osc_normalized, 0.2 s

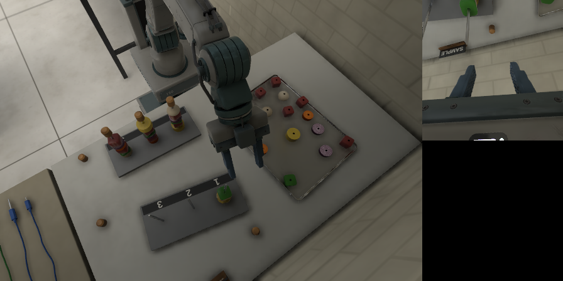R 714 -80 238, 59 -10 -80, 16 99 0, 54. Base. Camera 804 -212 712, -35 20 -92, 51 86 -1

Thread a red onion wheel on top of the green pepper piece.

[0.022, 0.272, -0.040, 0.000, 0.000, 0.000, 0.01, 0.000, 0.000, 0.000]
